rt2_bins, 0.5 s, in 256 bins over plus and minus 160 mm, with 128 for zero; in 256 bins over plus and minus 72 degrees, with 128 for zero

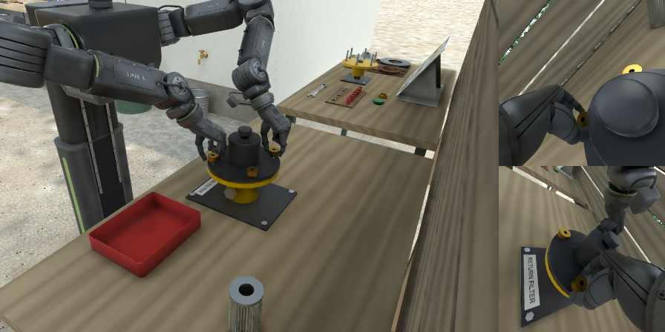R 448 -55 136, -2 -2 -100, 74 68 -3, 15, tips 13 22 104, 13 62 106, 6 37 54, -8 33 49, -18 33 44. L 564 60 139, -1 1 -100, -99 10 1, 15, tips 12 -20 104, 12 -60 106, 5 -36 54, -8 -33 49, -18 -33 45. Base. Camera 906 -682 572, -42 75 -51, 86 51 4

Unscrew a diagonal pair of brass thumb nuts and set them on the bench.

0 128 128 128 128 128 43 196 128 126 128 128 128 128 128 128 132 128 128 130 128 128 130 129 128 128 128 129 43 196 129 129 128 128 128 128 128 129 133 128 128 131 129 128 130 128 128 128
